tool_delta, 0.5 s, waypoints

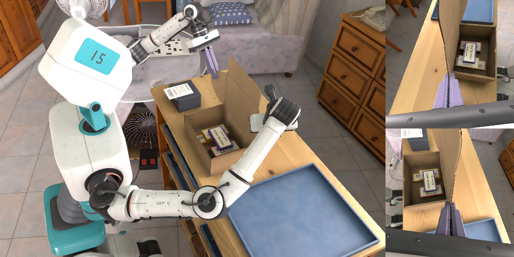R 228 791 771, -3 85 53, 100 -1 8, 2. L 94 791 1092, 35 84 -40, -76 1 -65, 2. Base. Camera 1856, 0 71 71, 100 0 0

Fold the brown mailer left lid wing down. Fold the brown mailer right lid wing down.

R503477502478500537503 L504523503523499463503 B500500500
